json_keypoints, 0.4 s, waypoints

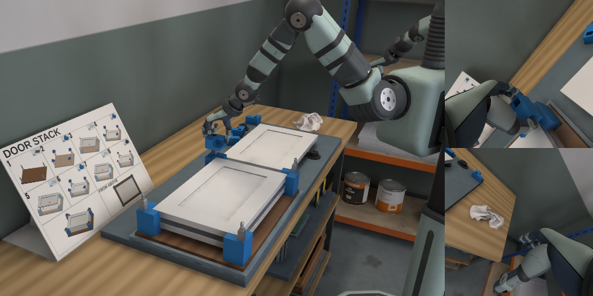R 520 -374 221, 1 0 -100, 99 11 1, 81, tips 12 -11 103, 17 85 105, 4 90 105, -11 90 102. L 458 439 159, 0 -1 -100, -86 -50 0, 46, tips 14 -9 104, 20 -68 105, 5 -68 105, -9 -36 47. Base. Camera -644 1184 716, 75 -52 -41, -56 -83 3
{"right": {"points": [519.7, -374.0, 340.6, 470.4, -379.6, 220.3, 570.4, -368.7, 220.8], "thumb": [12.4, -10.5, 103.2], "index": [17.1, 85.2, 105.4], "middle": [3.6, 89.6, 105.1], "ring": [-10.6, 89.8, 102.1]}, "left": {"points": [458.0, 439.4, 279.0, 429.6, 422.0, 159.0, 487.0, 455.4, 159.0], "thumb": [13.9, -9.0, 104.4], "index": [19.9, -68.1, 105.1], "middle": [4.9, -67.9, 105.4], "ring": [-8.5, -36.5, 47.0]}, "base": [0.0, 0.0, 0.000]}

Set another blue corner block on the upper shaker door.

{"right": {"points": [519.9, -374.2, 340.4, 470.5, -379.8, 220.2, 570.5, -368.9, 220.6], "thumb": [12.3, -10.5, 103.5], "index": [17.6, 88.4, 104.1], "middle": [3.6, 89.8, 105.1], "ring": [-10.6, 89.9, 102.0]}, "left": {"points": [458.1, 438.4, 264.5, 436.2, 424.8, 144.5, 480.8, 450.7, 144.5], "thumb": [13.8, -33.7, 100.4], "index": [18.9, -55.8, 103.4], "middle": [5.3, -56.9, 102.3], "ring": [-8.5, -36.6, 47.0]}, "base": [0.0, 0.2, 0.000]}
